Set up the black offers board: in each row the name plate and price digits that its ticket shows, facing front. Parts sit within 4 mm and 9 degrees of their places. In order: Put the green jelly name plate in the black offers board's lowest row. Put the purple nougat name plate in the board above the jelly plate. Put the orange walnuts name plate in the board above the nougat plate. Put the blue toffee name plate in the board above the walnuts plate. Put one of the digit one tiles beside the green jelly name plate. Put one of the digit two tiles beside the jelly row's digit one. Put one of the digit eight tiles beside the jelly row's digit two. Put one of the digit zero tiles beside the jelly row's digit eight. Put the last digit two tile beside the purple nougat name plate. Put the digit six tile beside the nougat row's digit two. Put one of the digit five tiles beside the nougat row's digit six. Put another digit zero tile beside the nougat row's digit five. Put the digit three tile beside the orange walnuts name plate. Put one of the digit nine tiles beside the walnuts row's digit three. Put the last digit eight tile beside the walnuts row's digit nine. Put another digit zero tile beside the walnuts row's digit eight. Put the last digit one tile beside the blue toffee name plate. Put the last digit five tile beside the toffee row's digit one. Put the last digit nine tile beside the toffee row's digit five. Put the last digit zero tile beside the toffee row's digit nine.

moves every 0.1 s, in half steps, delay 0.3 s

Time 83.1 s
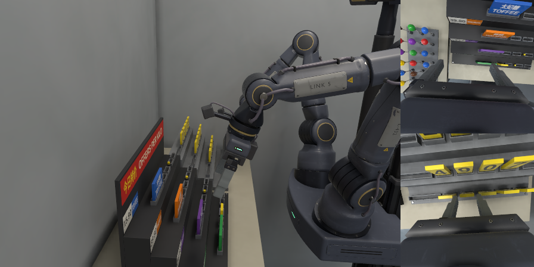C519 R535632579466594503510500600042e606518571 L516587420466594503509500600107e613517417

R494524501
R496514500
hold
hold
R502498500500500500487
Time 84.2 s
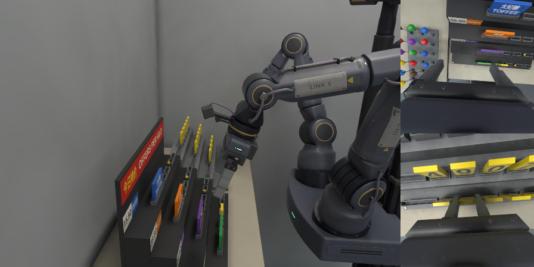C519 R533639579466594503510500600035e597520571 L516587420466594503509500600107e613517417

R510448499
R514428495
R519424490
R523426482
R520444458
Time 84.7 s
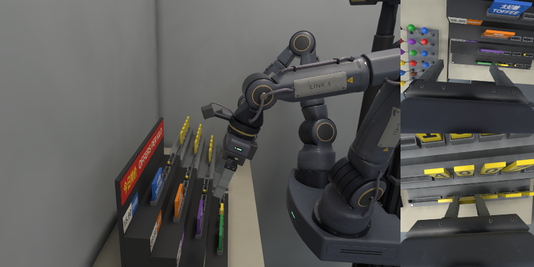C519 R534631579465594503510500600035e604518571 L516587420466594503509500600107e613517417

R518460430
R514478406
R509490395
R507502391
R504508389
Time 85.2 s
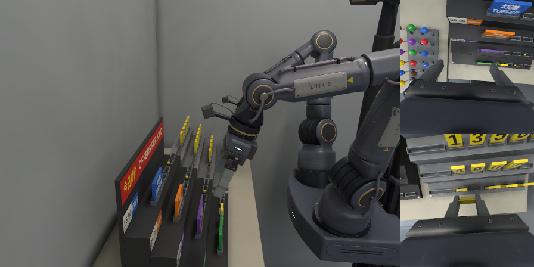C519 R539616564465594504510499600035e624518575 L516587421466594503509500600107e612517417

R504512385
R504512387
R504512387
R502512389
R500514390e451496424
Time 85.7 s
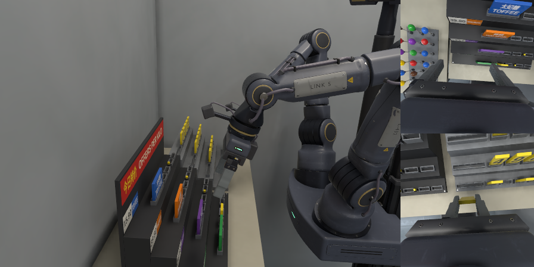C519 R540618534466594504510499600035e612516567 L516587420466594503509500600107e613517417

R497516392e453500416
R491518392e452506412
R481522393
R467528402
R455532420
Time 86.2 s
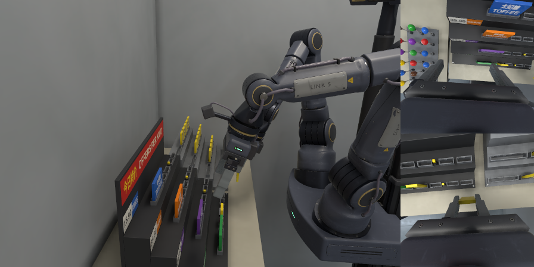C519 R538622505466594504510499600035e598515546 L516587420466594503509500600107e613517417

R449534440
R450536456
R466530475
R483524489
R496514498
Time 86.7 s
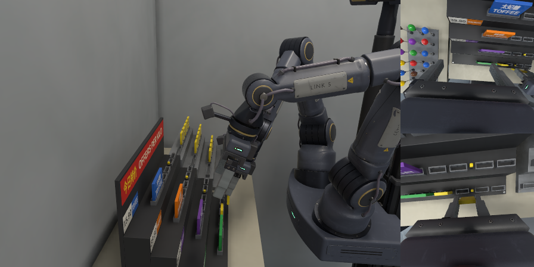C519 R526631484466594504510499600035e584523526 L516587420466594503509500600107e613517417

hold
R502498502
hold
hold
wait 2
R500498504
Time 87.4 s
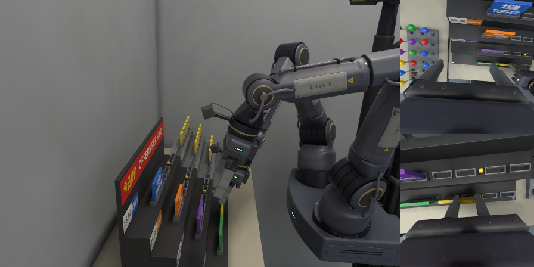C519 R524635482466594504510500600035e581525523 L516587420466594503509500600107e613517417

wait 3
R502506502
R502512502
R502514502
R502512502
R502510502
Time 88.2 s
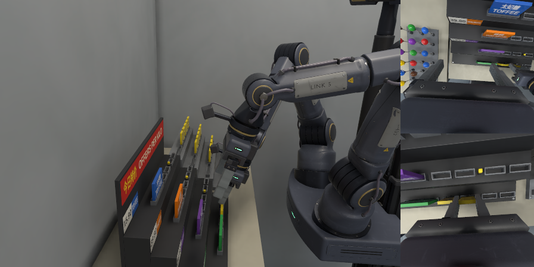C519 R524636483466594504510500600035e581526522 L516587420466594503509500600107e613517417

R502510502
hold
R502504502
hold
hold
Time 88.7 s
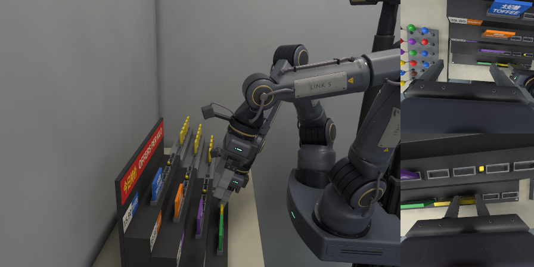C519 R524639483466594504510500600035e580527521 L516587420466594503509500600107e613517417

R502498502500500500510
R502498502500500500507
hold
hold
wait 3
R506486499
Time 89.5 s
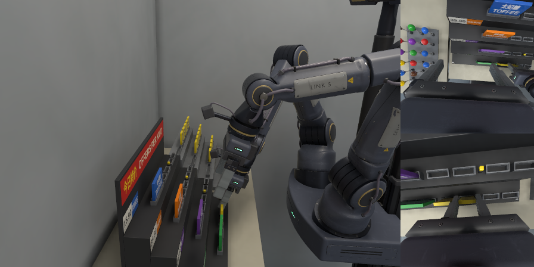C519 R524639483466594504510500600042e580527521 L516587420466594503509500600107e613517417

R512472501
R519454506
R521442514
R523438534
R523444556
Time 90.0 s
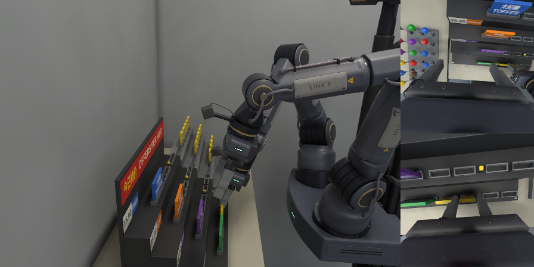C519 R525636483466594504510500600042e583524524 L516587420466594503509500600107e613517417

R519458581
R516474597
R513488605
R514496609
R512500609
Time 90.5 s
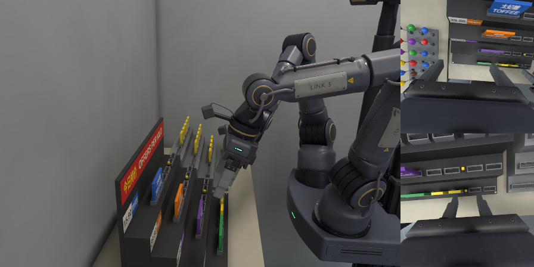C519 R531622497465594503509500600042e593517542 L516587420466594503510500600107e613517417

R512504613
R512506613
R510506612
R510504612
R510504612
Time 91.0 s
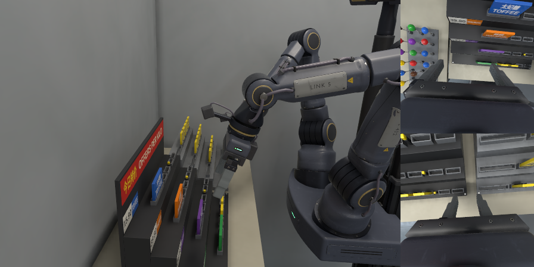C519 R534622526465594503509500600042e603516561 L516587420466594503510500600107e613517417

R512506611
R510506612
R510506612
R510506612
R510506612
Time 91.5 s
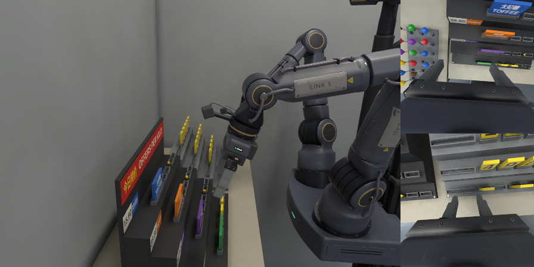C519 R536623556466594503510500600042e614517571 L516587420466594503510500600107e613517417

R510508610
R508508610
R507510608
R504514596
R503518576
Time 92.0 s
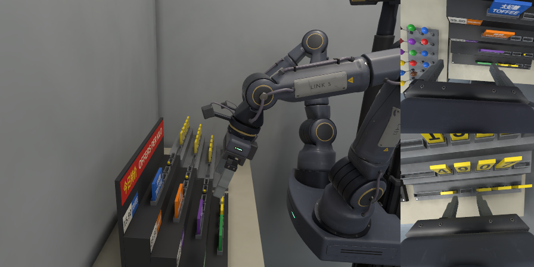C519 R538625583465594503510501600042e616518574 L516587420466594503510500600107e613517417

R498522548
R496522522
R497512506
R500502500
hold
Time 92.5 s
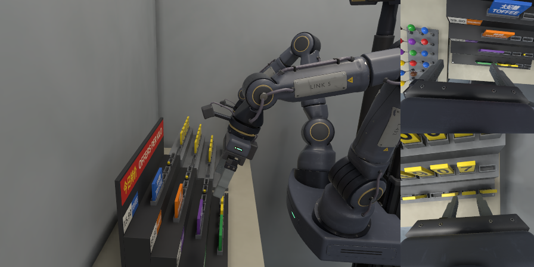C519 R539630606466594503510500600042e607520577 L516587421466594503509500600107e613517417

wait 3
R502500498
hold
R502498498
R502498498
hold
R502500500
R498510500
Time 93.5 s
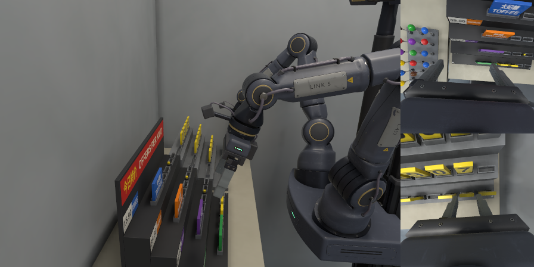C519 R538632606466594503510500600042e606520577 L516587421466594503509500600107e613517417

R494522499
R490530499
R490530501
R492522501
R498512500
R500504500500500500500
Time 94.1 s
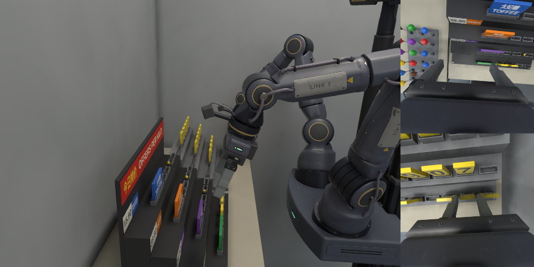C519 R536637606466594503510500600042e600522579 L516587421466594503509500600107e613517417

hold
hold
R502498500500500500487
hold
hold
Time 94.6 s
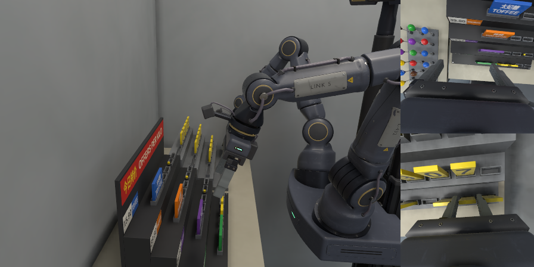C519 R535639606466594503510500600042e599523580 L516587421466594503509500600107e613517417

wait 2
R502500500
R502498500
R502486500500500500492
R502470500
R508448499
R516432497
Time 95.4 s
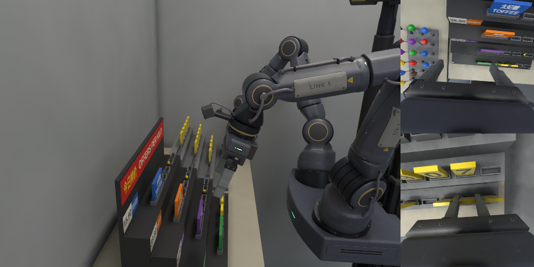C519 R535639606466594503510500600035e599523580 L516587421466594503509500600107e613517417

R521428492
R521438484
R516450458
R510462431
R504476409
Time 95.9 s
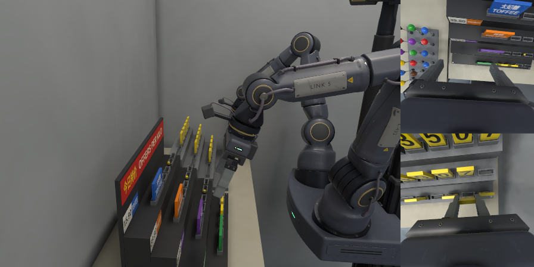C519 R539624605466594503510500600035e614518575 L516587421466594503509500600107e613517417

R501486398
R498494390
R496498390
R495500392
R494502388
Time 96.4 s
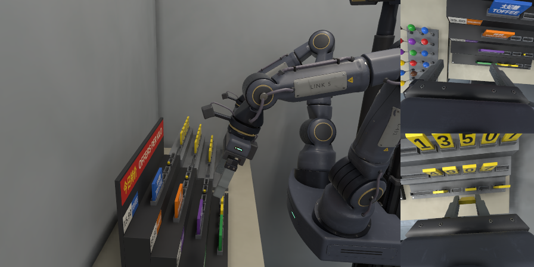C519 R540617586466594504510500600035e624518574 L516587421466594503509500600107e612517417

R494502390
R494502390
R494502388
R495502392
R495502392
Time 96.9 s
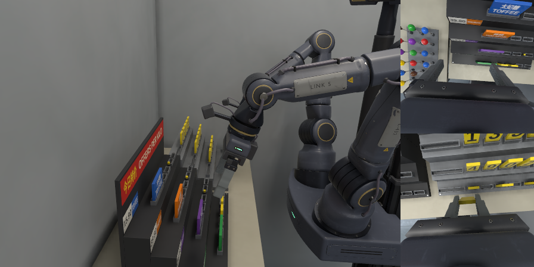C519 R538617553466594504509499600035e617517573 L516587420466594503509500600107e613517417

R494502390
R493504392
R491506392
R489510397
R486518405
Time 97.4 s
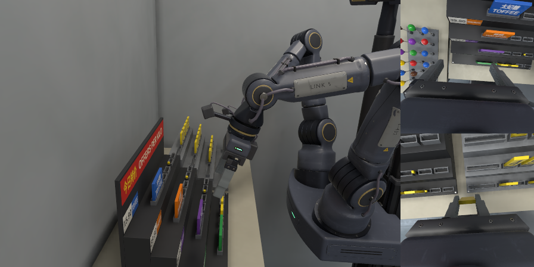C519 R535618524466594504510500600035e601517562 L516587420466594503509500600107e613517417

R480526429
R476536452
R472546478
R474554496
R480546504
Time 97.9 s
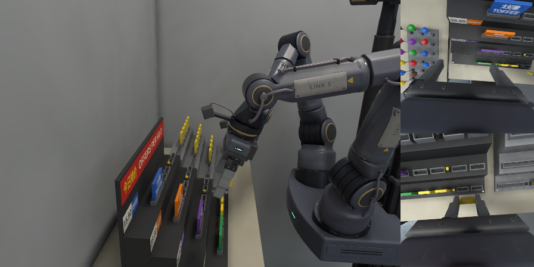C519 R531623500466594504510500600035e586520545 L516587420466594503509500600107e613517417

R490530503
R498516502
hold
hold
hold
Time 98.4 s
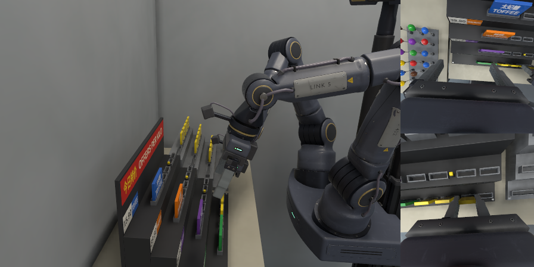C519 R525635498466594503510500600035e579523539 L516587420466594503509500600107e613517417

R502498502
hold
R502498504
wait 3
R500504502
R500510502
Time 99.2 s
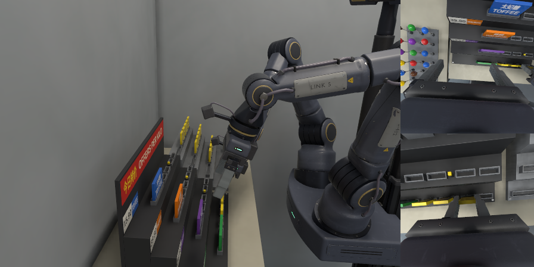C519 R525635498466594503510500600035e579523539 L516587420466594503509500600107e613517417

R500514502
R502514502
R502512502
R502510502
R502506502
hold
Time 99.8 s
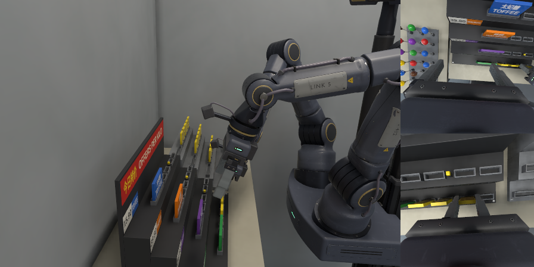C519 R525638499466594503510500600035e577524537 L516587420466594503509500600107e613517417

hold
R502500502500500500510
R502500502500500500507
hold
hold
R502496500
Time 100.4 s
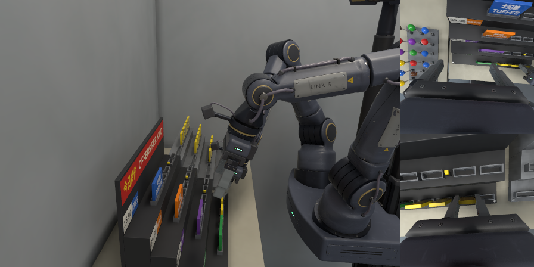C519 R525639499466594503510500600037e577525537 L516587420466594503509500600107e613517417

R506486499
R510472501
R518454504
R519444508
R514450525
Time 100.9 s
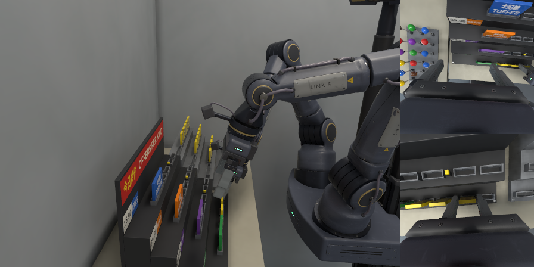C519 R525638498466594503510500600042e578524537 L516587420466594503509500600107e613517417

R506462546
R500474570
R498480589
R497484603
R495486609
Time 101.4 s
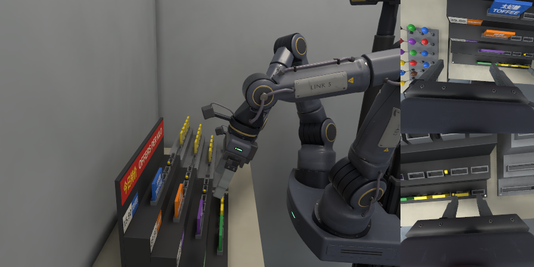C519 R529626505466594503510500600042e588519550 L516587420466594503510500600107e613517417

R495486609
R495486607
R495488609
R496488611
R495488607
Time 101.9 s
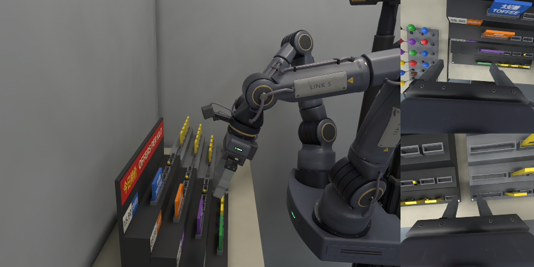C519 R527622530466594503509500600042e597518564 L516587420466594503510500600107e613517417

R495488607
R495490609
R495492609
R493496607
R493500603
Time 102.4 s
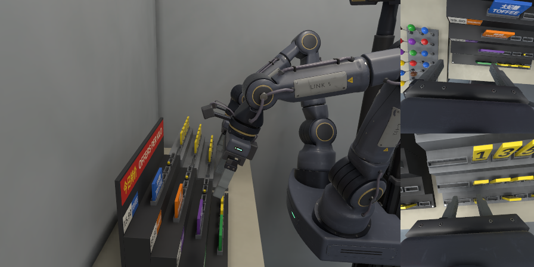C519 R526619562466594503510500600042e609518574 L516587420466594503510500600107e613517417

R492506589
R492512575
R492518547
R494518525
R497510508
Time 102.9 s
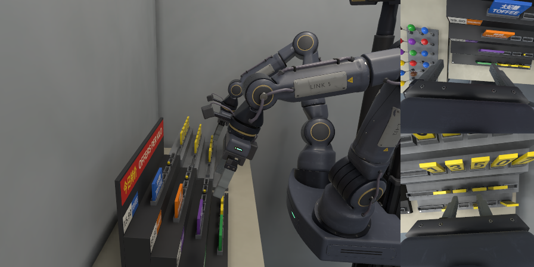C519 R523619589466594503510500600042e606520577 L516587421466594503510500600107e613517417

hold
hold
hold
hold
R502500498
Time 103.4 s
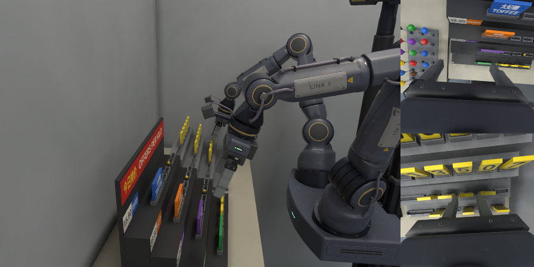C519 R522622594466594503510500600042e604521578 L516587421466594503509500600107e613517417

R502500496
hold
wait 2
R496510500
R492522501
R490530501
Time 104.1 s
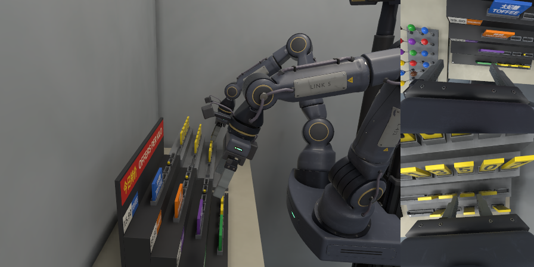C519 R522623594466594503510500600042e604521578 L516587421466594503509500600107e613517417

R492530501
R494522501
R498512500
hold
hold
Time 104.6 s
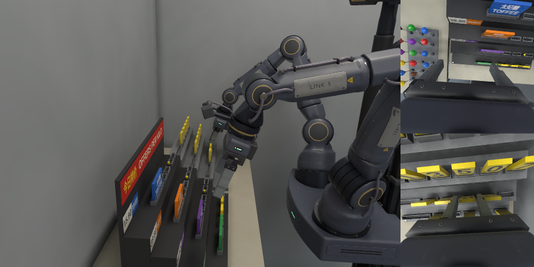C519 R520629594466594503510500600042e598523579 L516587421466594503509500600107e613517417

hold
R502500500500500500487
hold
hold
hold
hold
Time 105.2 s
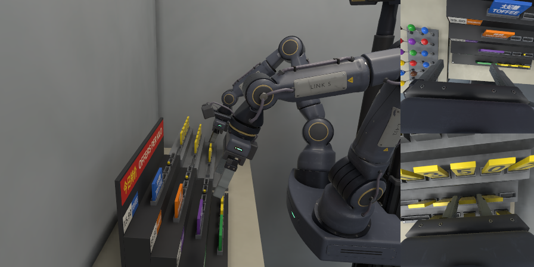C519 R519631594466594503510500600042e597524580 L516587421466594503509500600107e613517417

hold
R502490500500500500492
R502476500
R504458500
R510438497
R518426494
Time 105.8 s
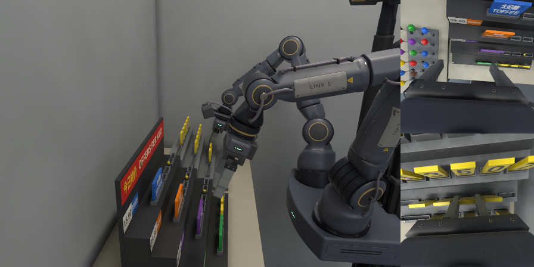C519 R519628594466594503510500600035e598523579 L516587421466594503509500600107e613517417

R523430490
R522446472
R521464444
R519482420
R520498402
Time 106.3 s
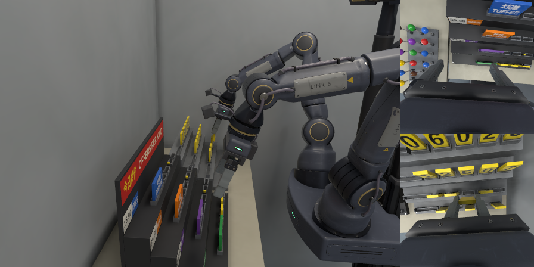C519 R523612591466594503510500600035e611519576 L516587421466594503509500600107e613517417

R517510390
R515516390
R513520392
R513520392
R513522390
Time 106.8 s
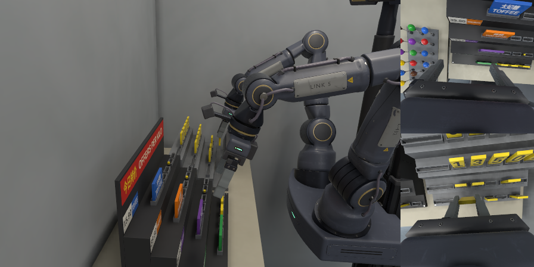C519 R527612565466594504510499600035e614518574 L516587420466594503509500600107e613517417

R513522392
R511524393
R509526393
R505532399
R500536408
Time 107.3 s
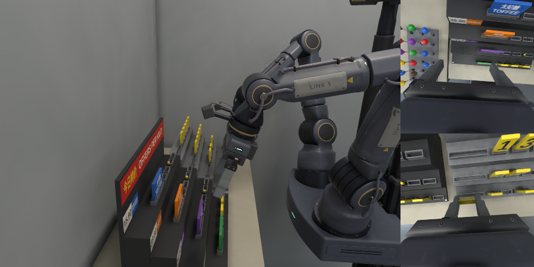C519 R530618536466594504510499600035e603518569 L516587420466594503509500600107e613517417

R493542422
R483548447
R481546470
R489536487
R498524496
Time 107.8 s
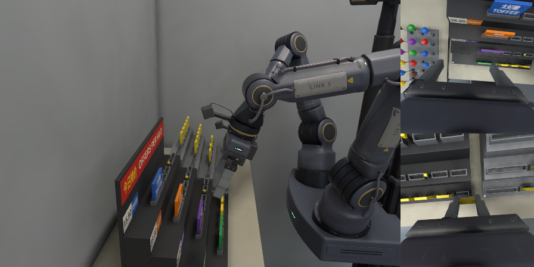C519 R528629513466594504510499600035e586520554 L516587420466594503509500600107e613517417

R502510500
hold
hold
hold
hold
